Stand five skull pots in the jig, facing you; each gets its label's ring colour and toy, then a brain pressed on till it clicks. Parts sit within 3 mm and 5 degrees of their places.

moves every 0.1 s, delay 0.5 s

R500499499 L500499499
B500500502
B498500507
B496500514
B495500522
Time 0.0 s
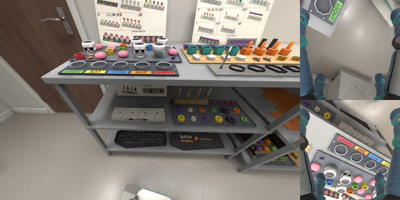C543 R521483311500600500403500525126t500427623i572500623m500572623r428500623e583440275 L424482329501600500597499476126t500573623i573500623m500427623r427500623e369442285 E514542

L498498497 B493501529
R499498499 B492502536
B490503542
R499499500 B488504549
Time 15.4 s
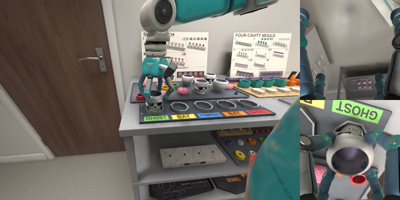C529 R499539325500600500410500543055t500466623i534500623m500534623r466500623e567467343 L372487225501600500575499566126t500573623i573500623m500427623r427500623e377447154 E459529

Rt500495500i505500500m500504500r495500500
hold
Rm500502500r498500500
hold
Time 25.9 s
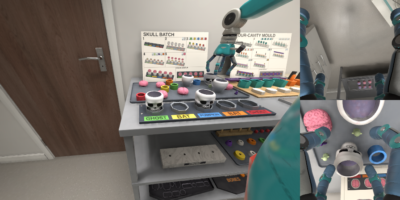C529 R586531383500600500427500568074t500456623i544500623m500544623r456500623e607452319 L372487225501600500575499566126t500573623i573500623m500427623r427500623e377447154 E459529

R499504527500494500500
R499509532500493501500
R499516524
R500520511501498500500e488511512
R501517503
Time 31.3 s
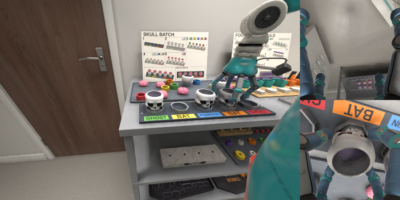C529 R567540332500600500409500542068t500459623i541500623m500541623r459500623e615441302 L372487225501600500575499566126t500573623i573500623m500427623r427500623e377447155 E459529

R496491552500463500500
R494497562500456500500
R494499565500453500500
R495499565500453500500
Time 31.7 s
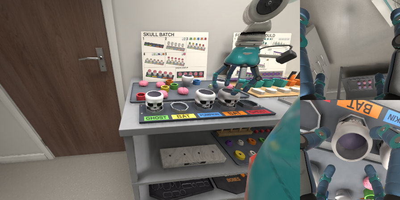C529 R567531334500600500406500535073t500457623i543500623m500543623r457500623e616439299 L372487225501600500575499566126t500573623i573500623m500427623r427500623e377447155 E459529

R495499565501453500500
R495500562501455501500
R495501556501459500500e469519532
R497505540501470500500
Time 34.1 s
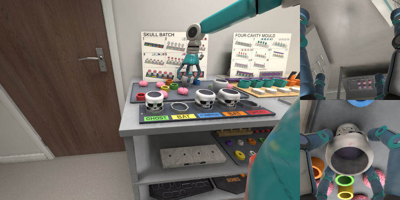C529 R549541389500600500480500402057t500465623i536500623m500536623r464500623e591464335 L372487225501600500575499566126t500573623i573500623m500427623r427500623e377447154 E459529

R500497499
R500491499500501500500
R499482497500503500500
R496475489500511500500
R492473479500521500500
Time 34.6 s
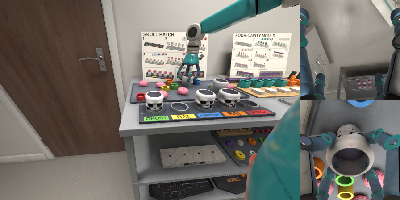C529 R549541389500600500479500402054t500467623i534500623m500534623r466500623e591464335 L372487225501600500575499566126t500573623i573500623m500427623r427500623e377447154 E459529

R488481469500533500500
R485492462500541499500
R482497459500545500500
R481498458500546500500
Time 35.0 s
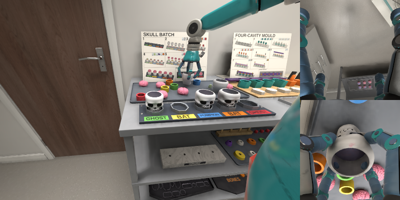C529 R549537388500600500475500403054t500467623i534500623m500534623r466500623e591463334 L372487225501600500575499566126t500573623i573500623m500427623r427500623e377447154 E459529

R482499458499547500500
R482499458499547500500e501494498
R482499457500547500500
R482498457500547500500
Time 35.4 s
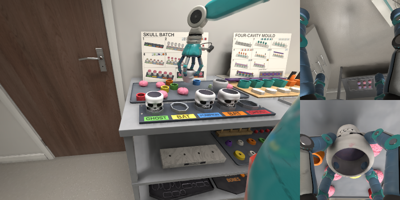C529 R543531374500600500431501428054t500467623i534500623m500534623r466500623e596458330 L372487225501600500575499566126t500573623i573500623m500427623r427500623e377447155 E459529

R482499458500547500500
R482499459500546501500
R483499461499543501500
R486499465499539500500
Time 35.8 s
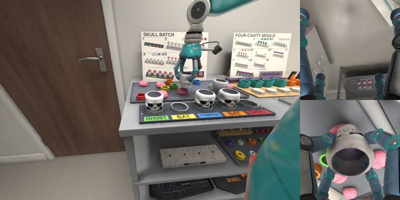C529 R534530356500600500401500489054t500467623i534500623m500534623r466500623e598455329 L372487225501600500575499566126t500573623i573500623m500427623r427500623e377447154 E459529

R490501474500529500500
R494503484500518500500
R497503493499509500500
hold
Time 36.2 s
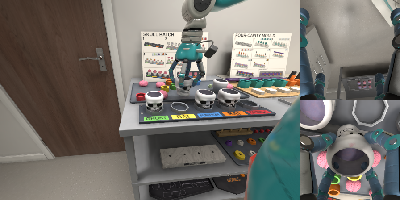C529 R525530335500600500421500561054t500467623i534500623m500534623r466500623e594456331 L372487225501600500575499566126t500573623i573500623m500427623r427500623e377447155 E459529

R500499499500500501500
hold
hold
R501504499
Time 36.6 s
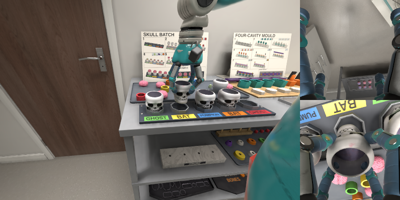C529 R522532328501600500442500582054t500467623i534500623m500534623r466500623e591457333 L372487225501600500575499566126t500573623i573500623m500427623r427500623e377447154 E459529

R501510499
R501515499e495504503
R501516499
R500511499
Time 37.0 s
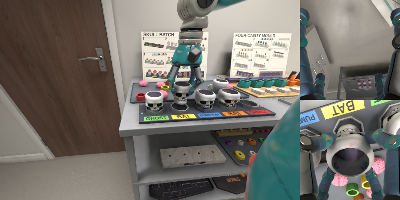C529 R522532328500600500443500582054t500467623i534500623m500534623r466500623e591458334 L372487225501600500575499566126t500573623i573500623m500427623r427500623e377447154 E459529

R500506499t500509497i486500496m500485496r514500496
Rt500503499i495500499m500495499r505500499
R501500500t500499500i501500500m500501500r499500500
Rt500498500i502500500m500502500r498500500
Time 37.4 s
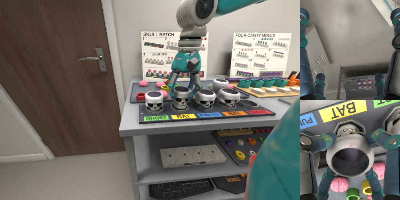C529 R522537327500600500443500582054t500467623i534500623m500534623r466500623e590459334 L372487225501600500575499566126t500573623i573500623m500427623r427500623e377447154 E459529

Rt500497500i503500500m500503500r497500500
Rt500496500i504500500m500504500r496500500
Rt500495500i505500500m500505500r495500500
R500499499m500503500
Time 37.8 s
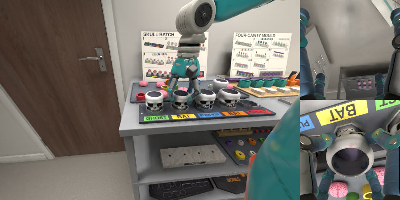C529 R522540327500600500443500582056t500466623i535500623m500535623r465500623e589460335 L372487225501600500575499566126t500573623i573500623m500427623r427500623e377447155 E459529

Ri502500500
R500497499t500496500i503500500m500503500r496500500
R501489500i503500500
R502480501500499500500
R508470504500493500500
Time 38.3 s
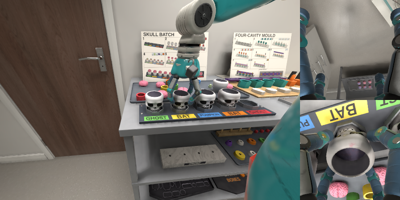C529 R522540327500600500443500582066t500461623i540500623m500540623r461500623e589460335 L372487225501600500575499566126t500573623i573500623m500427623r427500623e377447154 E459529

R516465510500485500500
R528475519500473500500
R538489526500463500500
R543496529500459500500
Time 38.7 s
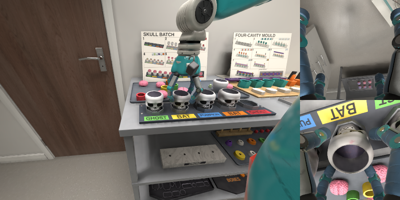C529 R522537327500600500443500582072t500457623i543500623m500542623r457500623e590460335 L372487225501600500575499566126t500573623i573500623m500427623r427500623e377447154 E459529

R544498530500457499500
R544499530500456499500
R543499530500456500500
R544499531501456500500
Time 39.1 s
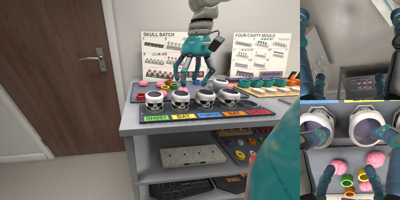C529 R531526334500600500421500561073t500456623i543500623m500543623r456500623e599453327 L372487225501600500575499566126t500573623i573500623m500427623r427500623e377447155 E459529

R544499530501456500500
R544499530500456500500
R543499530500456500500
R544500530501456500500
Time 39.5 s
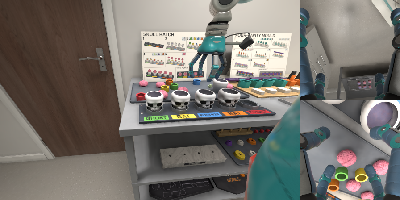C529 R550526347500600499400500502073t500456623i543500623m500543623r456500623e609448315 L372487225501600500575499566126t500573623i573500623m500427623r427500623e377447155 E459529

R544501531501456500500
R543503530501457500500
R535508524500464500500
R523513516500476500500
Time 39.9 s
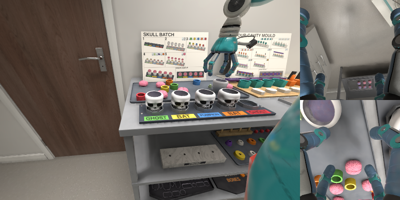C529 R572526362500600499425499434073t500456623i543500623m500543623r456500623e613446309 L372487225501600500575499566126t500573623i573500623m500427623r427500623e377447155 E459529

R512510508501487499500
R505503502501495499500
hold
hold
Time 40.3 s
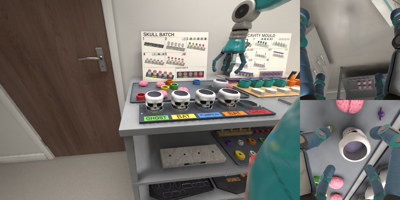C529 R589527374499600500471500404073t500456623i543500623m500543623r456500623e613447310 L372487225501600500575499566126t500573623i573500623m500427623r427500623e377447155 E459529

R494499494500495500500
R487500488500490500500
R479503481500485500500
R474509478500482500500
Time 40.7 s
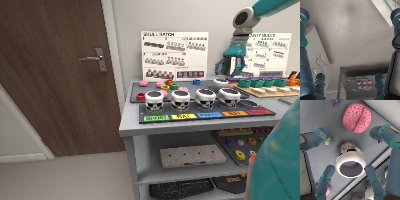C529 R593531377500600500488500401073t500456623i544500623m500543623r456500623e611448313 L372487225501600500575499566126t500573623i573500623m500427623r427500623e377447155 E459529

R480516483500486501500
R490520491500492501500
R497518497
R500512499t500504500i496500500m500496500r504500500
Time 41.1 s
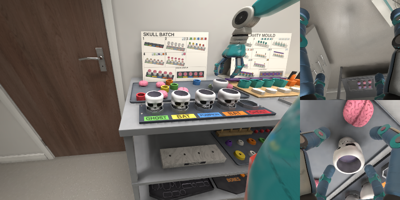C529 R589531373500600500498500400073t500456623i544500623m500543623r456500623e612448312 L372487225501600500575499566126t500573623i573500623m500427623r427500623e377447155 E459529

R500505499t500512500i488500500m500488500r512500500
hold
Rt500510500i489500500m500490500r511500500
Rt500503499i495500499m500495499r505500499
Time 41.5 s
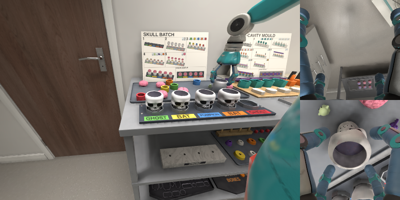C529 R582540367500600500516500401073t500456623i544500623m500543623r456500623e611448313 L372487225501600500575499566126t500573623i573500623m500427623r427500623e377447155 E459529

Rt500508497i487500496m500487496r512500496
Rt500513495i480500493m500480493r519500493
Rr519500494
R500497500r518500495
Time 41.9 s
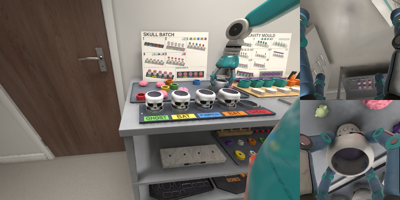C529 R582541367500600500516500401057t500465623i535500623m500535623r465500623e611449313 L372487225501600500575499566126t500573623i573500623m500427623r427500623e377447155 E459529

R501490500500501500500
R501483498500504500500
R501477494500512500500e508496487
R503476490500522500500
R504484485500533500500
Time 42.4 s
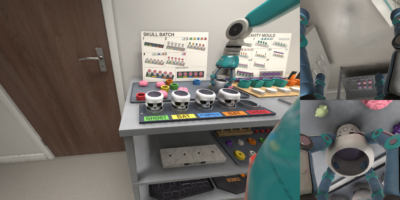C529 R582541367500600500516500401054t500466622i534500623m500534622r466500622e611449313 L372487225501600500575499566126t500573623i573500623m500427623r427500623e377447155 E459529

R505494481500541500500
R504499480500545500500
R504499480499546500500
R505499480499546500500
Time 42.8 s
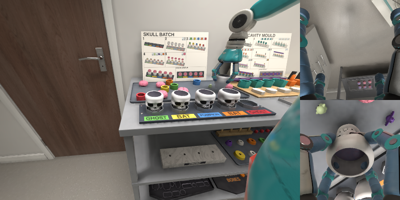C529 R582534366499600500503500400054t500466622i534500623m500534622r466500622e613447310 L372487225501600500575499566126t500573623i573500623m500427623r427500623e377447155 E459529

R505499480500546500500e505495485
R504499480500546500500
R504498480500546500500
R505499480499546500500
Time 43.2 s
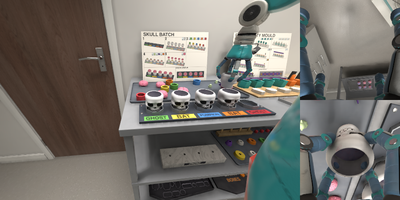C529 R584531358500600500444500417054t500466622i534500623m500534622r466500622e616444303 L372487225501600500575499566126t500573623i573500623m500427623r427500623e377447155 E459529

R505499480499546500500
R505499480500547500500e502492485
R504499479500546500500e502493485
R504498481500543500500e500492487
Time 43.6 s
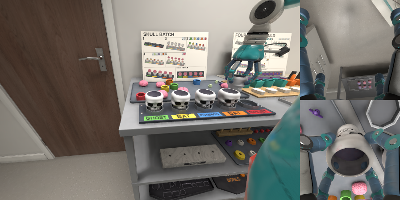C529 R586531349500600501404500472054t500466622i534500623m500534622r466500622e618441297 L372487225501600500575499566126t500573623i573500623m500427623r427500623e377447155 E459529

R504499483499538500500e499492489
R503499488499528500500e499495492
R502499492500518500500
R501499496500509500500
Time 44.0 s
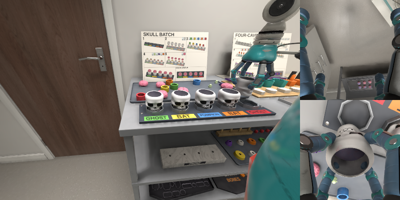C529 R588532340500600500409500540054t500466622i534500623m500534622r466500622e619437290 L372487225501600500575499566126t500573623i573500623m500427623r427500623e377447155 E459529

hold
hold
R501504500
R501510500
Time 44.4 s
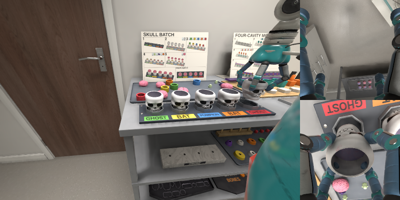C529 R589531334500600500439500579054t500466622i534500623m500534622r466500622e618434285 L372487225501600500575499566126t500573623i573500623m500427623r427500623e377447155 E459529

R501515500
R500516500
R500512499
R500506499t500509498i486500496m500486496r514500497
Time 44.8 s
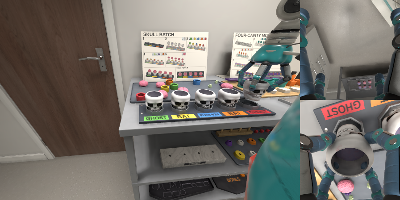C529 R589532333500600500443500582054t500466622i534500623m500534622r466500622e618434284 L372487225501600500575499566126t500573623i573500623m500427623r427500623e377447155 E459529

R501502500t500503499i495500499m500495499r505500499
R500500500t500499500i501500500m500501500r499500500
Rt500498500i502500500m500502500r498500500
R500499499t500497500i503500500m500503500r497500500
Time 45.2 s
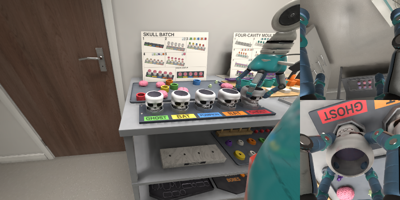C529 R589538333500600500443500582054t500466622i534500623m500534622r466500622e618435289 L372487225501600500575499566126t500573623i573500623m500427623r427500623e377447154 E459529

Rt500496500i504500500m500504500r496500500
Rt500496500i504500500m500505500r496500500
hold
Rt500498500i502500500r498500500
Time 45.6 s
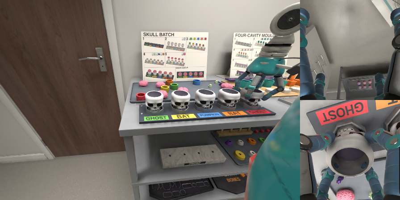C529 R589540334500600500443500582057t500465623i536500623m500535623r465500623e618436290 L372487225501600500575499566126t500573623i573500623m500427623r427500623e377447155 E459529

R500498500
R500491500
R500483500t500504500i496500500m500496500r504500500
R499475503m500495501
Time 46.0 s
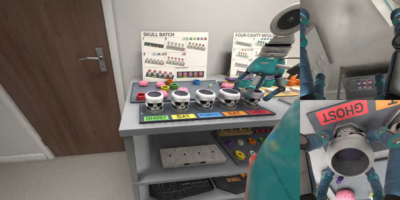C529 R589540333500600500443500582065t500461623i539500623m500539623r461500623e618436290 L372487225501600500575499566126t500573623i573500623m500427623r427500623e377447155 E459529

R497472508i495500500r504500500
R493481521t500504500i495500500m500495500r504500500
R489492535t500504501i495500501m500495500r504500501
R484498548t500504501i495500501m500495500r504500501
R481498556t500500501i499500500m500499500r501500500
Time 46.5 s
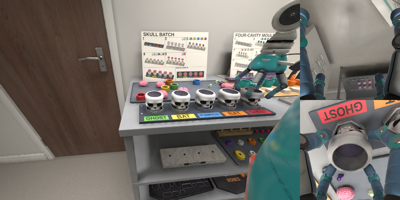C529 R589536333500600500443500582067t500460623i540500623m500540623r460500623e618434288 L372487225501600500575499566126t500573623i573500623m500427623r427500623e377447155 E459529

R479499559t500505499i492500498m500492498r508500498
R480500558t500502500i499500500m500499500r502500500
R480502558
R480505558
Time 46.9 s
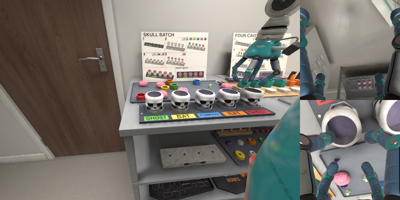C529 R586529342500600500443500582056t500465623i534500623m500535623r465500623e617436291 L372487225501600500575499566126t500573623i573500623m500427623r427500623e377447155 E459529

R481515554i501500500
R484524548e466529536
R489523535
R493515521
